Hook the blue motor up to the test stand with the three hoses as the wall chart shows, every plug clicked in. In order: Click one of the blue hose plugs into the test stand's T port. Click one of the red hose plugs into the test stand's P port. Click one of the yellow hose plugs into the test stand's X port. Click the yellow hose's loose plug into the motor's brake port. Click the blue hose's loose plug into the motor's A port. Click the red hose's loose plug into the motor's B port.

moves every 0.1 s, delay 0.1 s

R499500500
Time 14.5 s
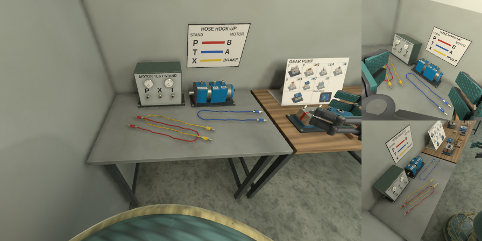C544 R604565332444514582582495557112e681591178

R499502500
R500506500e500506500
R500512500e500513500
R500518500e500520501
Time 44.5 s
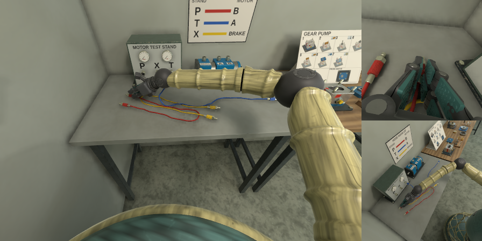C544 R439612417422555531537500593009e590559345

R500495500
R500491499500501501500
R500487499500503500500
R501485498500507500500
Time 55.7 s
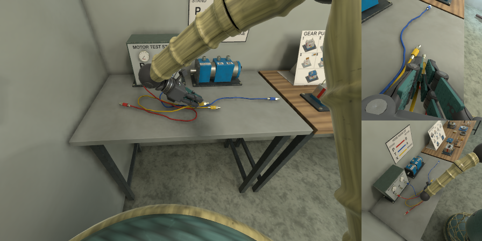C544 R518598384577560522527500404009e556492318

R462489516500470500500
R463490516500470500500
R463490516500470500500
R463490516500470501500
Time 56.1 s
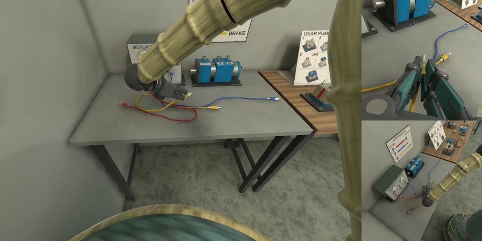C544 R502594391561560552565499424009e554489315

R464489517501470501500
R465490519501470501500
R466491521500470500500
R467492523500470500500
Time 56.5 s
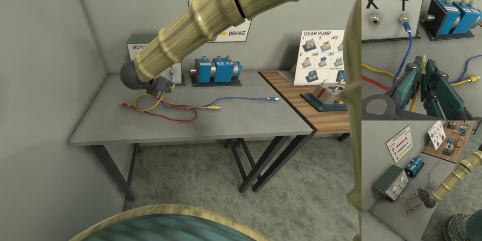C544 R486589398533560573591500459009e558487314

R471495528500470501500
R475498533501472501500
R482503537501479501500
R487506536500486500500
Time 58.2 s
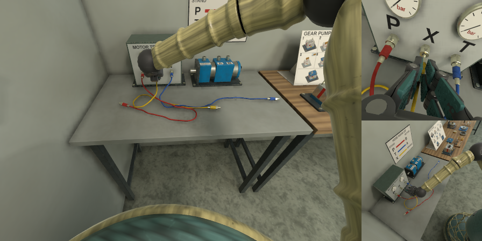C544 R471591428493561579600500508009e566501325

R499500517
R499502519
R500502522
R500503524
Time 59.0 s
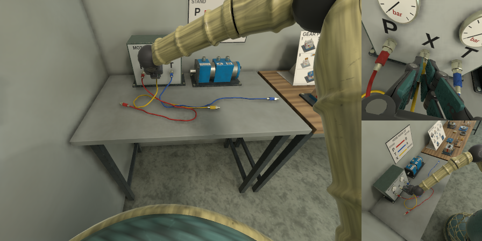C544 R470590433494564577600499509009e565503328

R500500510
R501500502504500501500
R501500494
R501500493
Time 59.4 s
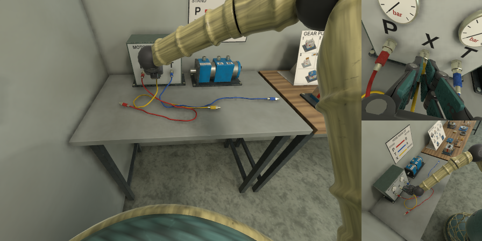C544 R471590431493562578600500509009e566502326

hold
hold
R500499499500500500500
hold
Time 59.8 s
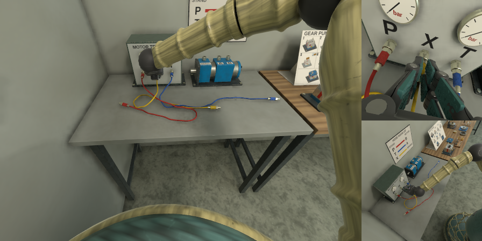C544 R471590430493560580600500509009e566502325

hold
hold
R500500500
hold
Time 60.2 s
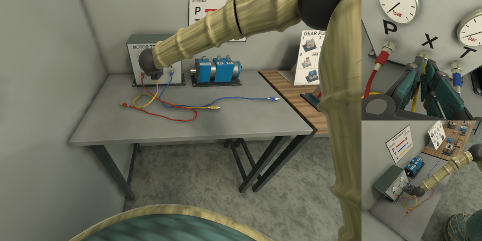C544 R471590431493559580600500509009e566502326

hold
hold
R500500500500500500517
hold
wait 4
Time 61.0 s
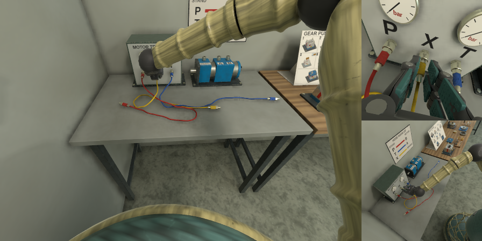C544 R471590431493559580600500509026e566502326

R500498498
R501494493499500500500
R503488488498501500500
R508481484499503500500
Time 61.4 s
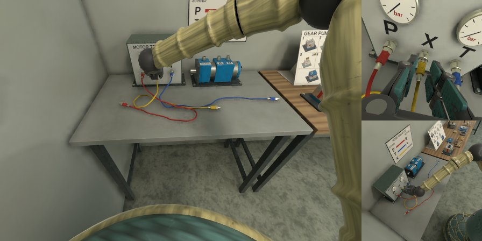C544 R471589429493560580600500509026e567501325

R515478480500507500504
R523484477500516500500
R528492477499525499512
R531501479499531499500
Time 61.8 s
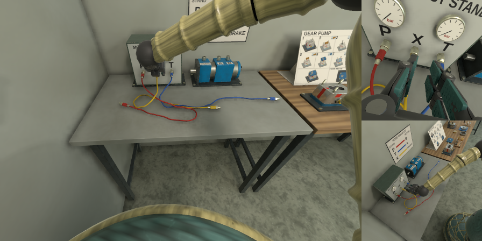C544 R477581422503560580600501496026e569493319

R532507480500533499520
R533510482500534499500e469496498
R534509483500535499506
R534509483500536499500
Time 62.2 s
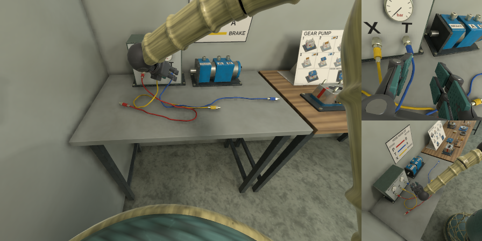C544 R491583413538561570588500452046e559489316

R534510484500536499500
R535510486500535499500
R536511486500535499500
R537510486500535499500
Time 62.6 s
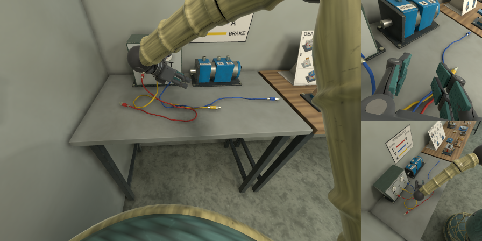C544 R506587406568560542552500415050e551493319

R538511486500535499500
R539513487500534500500
R538515488500531500500
R534518488500523499500
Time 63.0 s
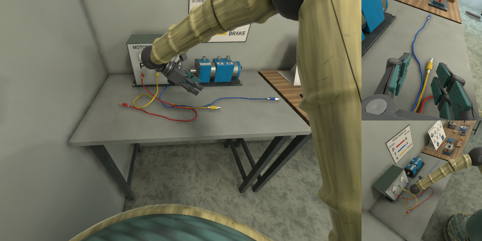C544 R523592400580559504504500400050e553499324

R528520490500514499500
R518517493500507500500
R509512497
R503506499
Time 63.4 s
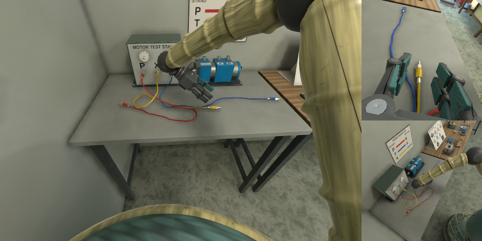C544 R535599396579559485481500402050e558503327

hold
hold
R503502499500497500495
R508505497500493500484
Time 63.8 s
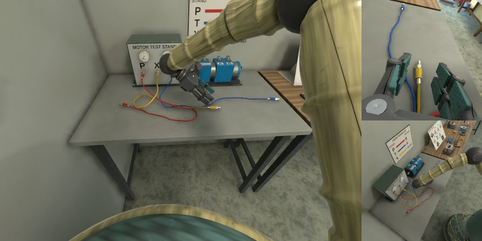C544 R536601396579559484480500402050e559504327

R513509495500490500500
R515511494500488500496
R513513495500490500500
R508512495500493500500
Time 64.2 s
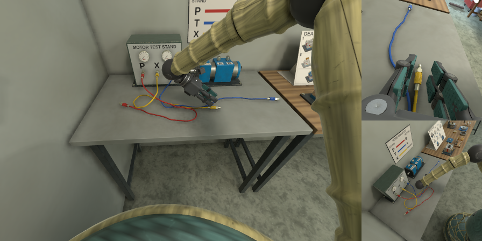C544 R541605394581559495494500400030e563501325

R504509494
R501505492
R500502490500500500500
R499500489
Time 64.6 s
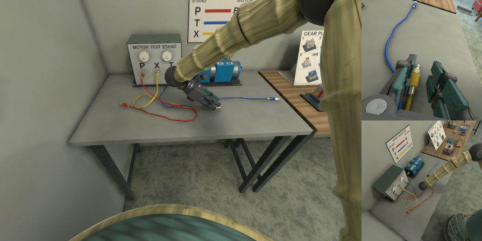C544 R543609391581559500500500400031e565500325

R500500491
R500500494
R499498498
R499496502500500500508
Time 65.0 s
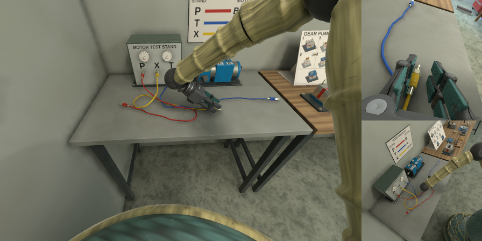C544 R543609388581559501500500400031e566499323

R497492505
R493488506500500500516
R488486506
R485486504500500500503
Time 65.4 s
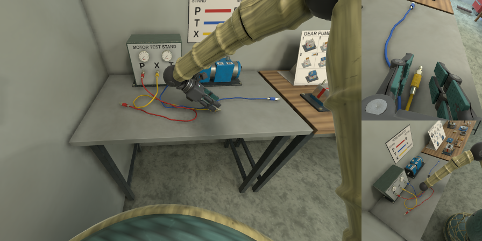C544 R541606389581559500500500400047e565498323

R488489503e495500500
R492492502
hold
hold
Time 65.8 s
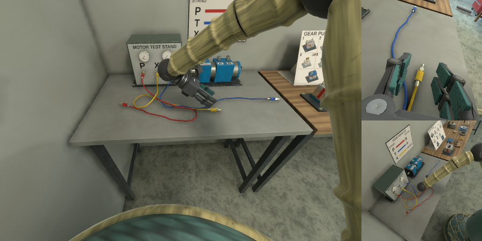C544 R536601391581559500500500400050e562497323

hold
R501504499500502500494
R503509499500503500483
R505515498500504500500
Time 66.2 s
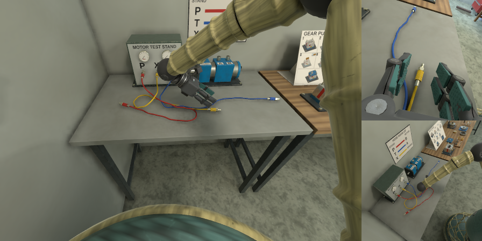C544 R536601391581559500499500400050e562498323

R505518498500505500490
R504518498500504500500
R502515499500502500500
R500510500500501500500
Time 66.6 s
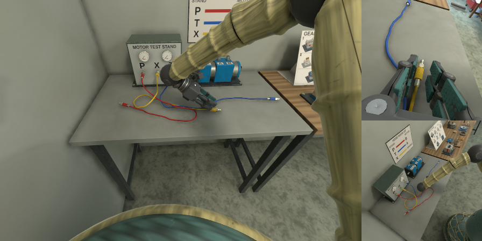C544 R538608390581559494493500400026e562502326

R500506500
hold
R500501500500500500497
R499500500500500500474
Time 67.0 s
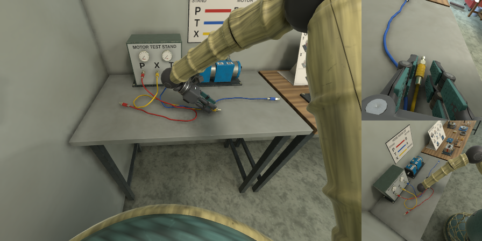C544 R539612390581559494492500400026e562504327

hold
R500500499
hold
hold
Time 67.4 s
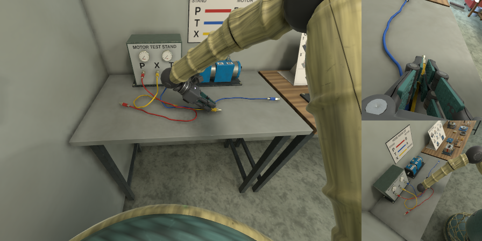C544 R538611390581559494492500400009e562504327

hold
R500494501
R500487503
R500476510501501502500
R499468517502502505500
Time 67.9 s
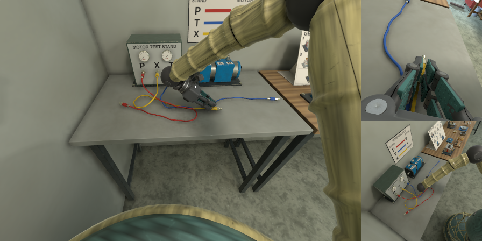C544 R538609390580559494492500400009e562502326

R500463526505504512500
R502463533508506519500
R504466537511508524500
R504470539512509526500
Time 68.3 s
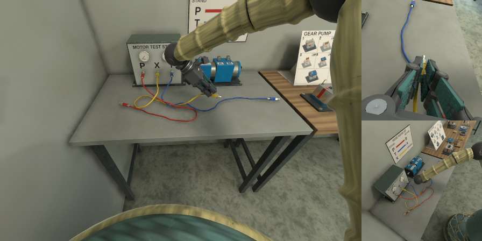C544 R538594401569572493486505401009e570499323

R504471540512509527500
R504472539512509527500e543511497
R504473539512509527500
R505475539513509527500
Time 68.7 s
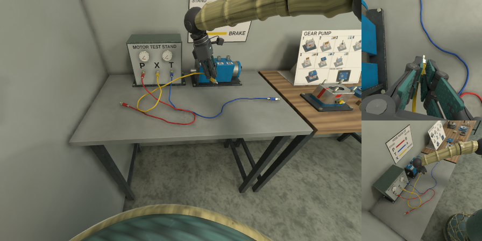C544 R540581418536593500469512406009e587501321

R504476539513509527500
R503476538512509528500
R503478538512509528500
R503479538513509527500
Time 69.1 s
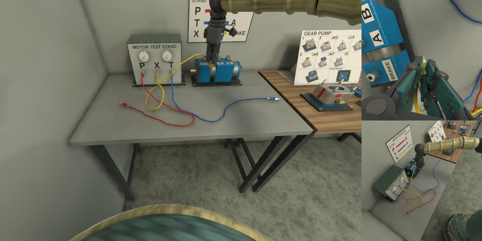C544 R541571435497599515451512413009e602508321

R502480539513509527500
R501483540511509525500
R500490540508507519500
R498496538506504512500
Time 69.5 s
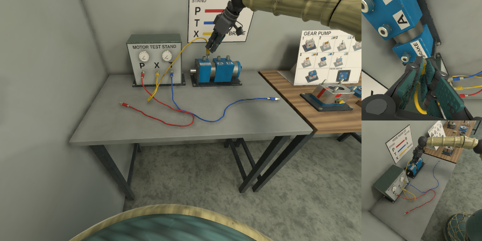C544 R542562452464587533437504422009e612518323

R497502527504502506500
R498506516
R499505506
R499502502
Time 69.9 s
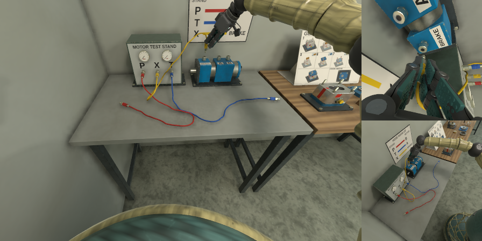C544 R542563463456581539434500425009e609526328

hold
hold
R500503500500500501500
R500507501
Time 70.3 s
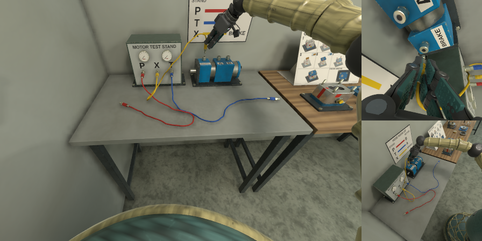C544 R541563464456581539434501425009e608526328

R499511502501500502500
R499514502
R499515501
R499513501
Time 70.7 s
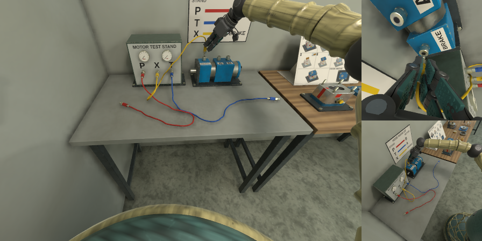C544 R541568465455580540434500425009e610529329

R498513501
R498517501500500500500
R498519501
R498523502
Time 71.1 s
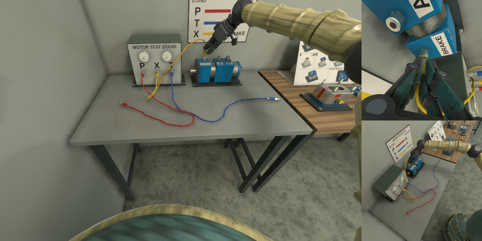C544 R541571465454579541434501425009e612531329

R497525503
R497524503
R497525503
R497524503
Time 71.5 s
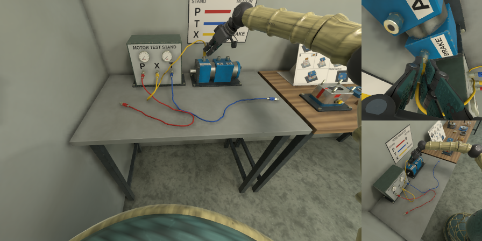C544 R541573466453577543434501425009e614532329

R498518502
R499512501
R499503501
R499495501
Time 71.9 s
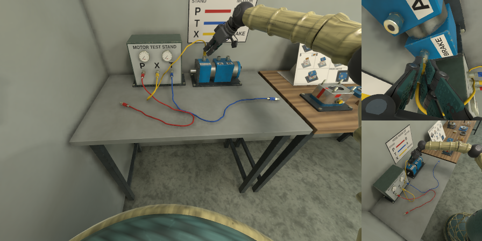C544 R541572465453577543434501425009e614532329

R499494500
R499494500
hold
hold
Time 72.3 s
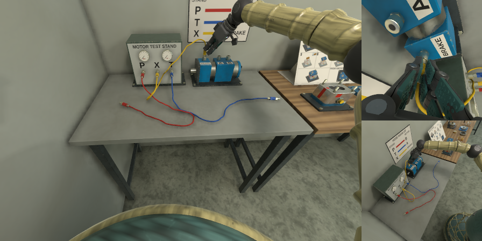C544 R541572465455580539434500425009e611530329

R500499499500500500500
hold
hold
hold
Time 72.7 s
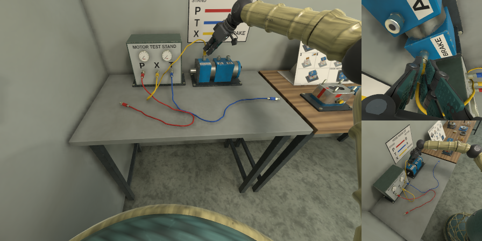C544 R541572465455580539434500425009e610530329

hold
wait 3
R500499500500500500517
hold
hold
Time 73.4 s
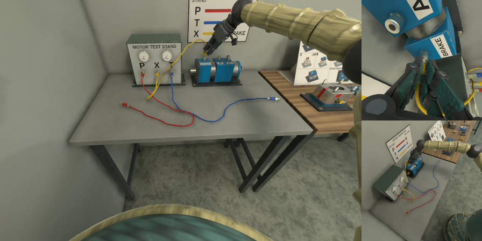C544 R541572465455580539434500425012e610530329

hold
R500499499
R503493496501500501500
R509486491
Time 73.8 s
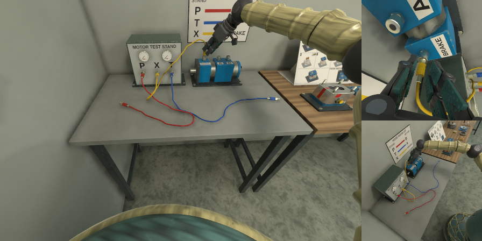C544 R541572465455580539434500425026e610530329

R522483483499499498500
R532486477497498494504
R538494474495496487500
R541501473492493480512
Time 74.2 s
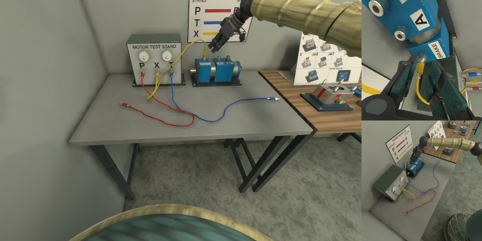C544 R550566458457582538435501424026e617526324

R540508474489492475500
R539512475487491472507
R539515475487491471500
R538517475488491471504
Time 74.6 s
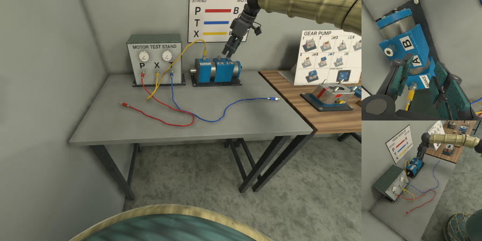C544 R568568447484596522446511416046e616517320

R538517475488491471500
R537518475487491471500
R537519474487491470500
R538521474487491470500
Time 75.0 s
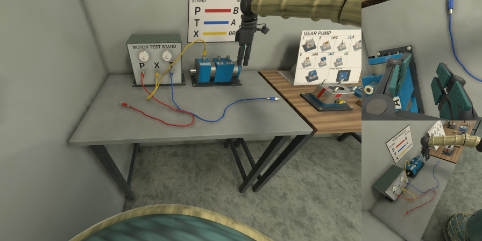C544 R584575436523597506464515408050e611511319

R538521474488491471500
R538523474488491471500
R538525474488491472500
R537527475489492475500
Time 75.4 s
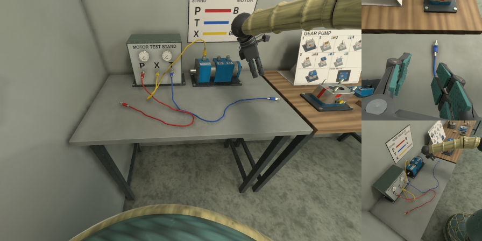C544 R601585425561579497483509402050e606506318

R534529478492494481500
R530529482495497488500
R521523488497499494500
R512516494
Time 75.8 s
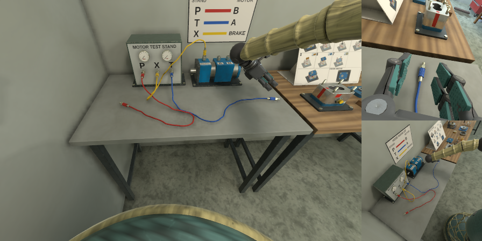C544 R616596416581558495493501400050e606506318

R503507498
R500502500
hold
hold
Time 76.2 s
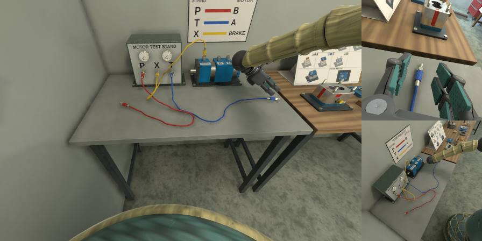C544 R619601414582557495494500400050e607508318

R502504499500500500494
R504509498500500500482
R505515497
R506518498500501500495
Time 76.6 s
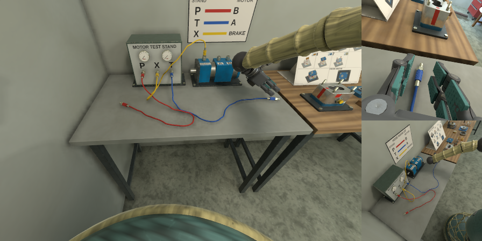C544 R620603414582557495494500400032e608508319

R504517499
R502514499
R500510499500500500497
R500506500
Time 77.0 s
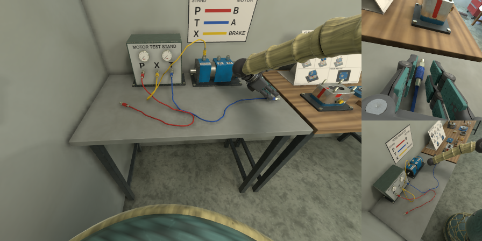C544 R622610413582557494493500400027e608512320

hold
hold
R500500500500500500476
hold
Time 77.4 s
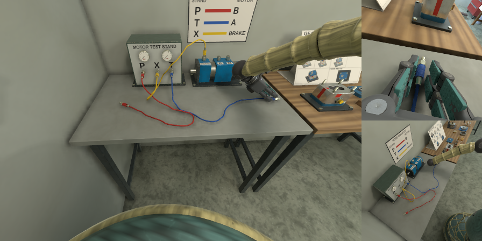C544 R622612413582557494493500400024e608513321

hold
hold
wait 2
R499494500
R497486502
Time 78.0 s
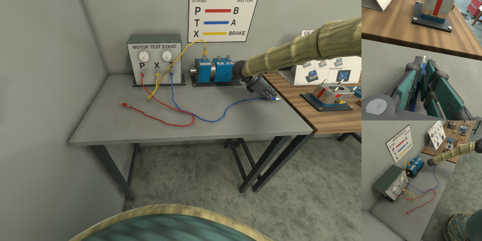C544 R622612413582556494493500400009e608513321

R490474508501501502500
R482465514503502505500
R475463519505504512500
R472464523508506519500
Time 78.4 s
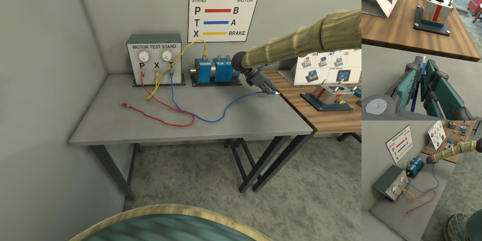C544 R618602417580560494491502400009e607509320

R472466526510508523500
R471469527512508525500
R470472528512508527500
R471473527512509528500
